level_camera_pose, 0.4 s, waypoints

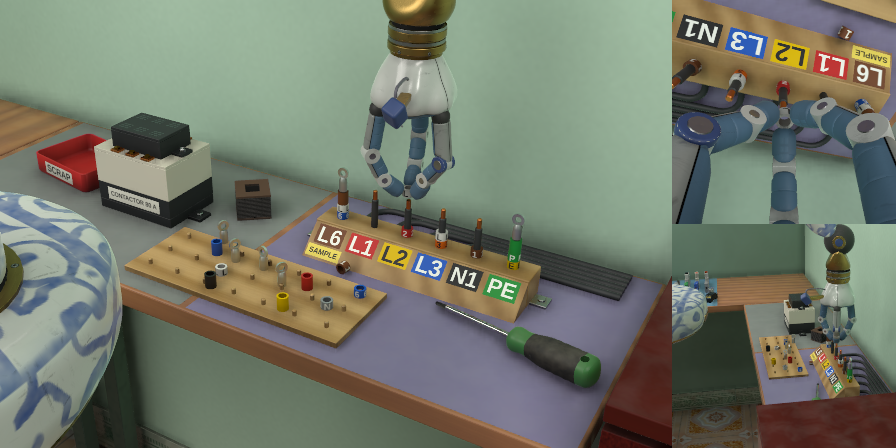R 83 426 870, 0 100 0, -68 0 73, 11, tips 0 -13 146, 12 7 146, -12 7 146. Base. Camera 1243, 0 48 88, 100 -1 0
R521606467500600500432500573011t500500500i500500500m500500500 B500500500

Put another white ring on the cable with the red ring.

R521608467500600500431500573008t500502500i499500500m501499500
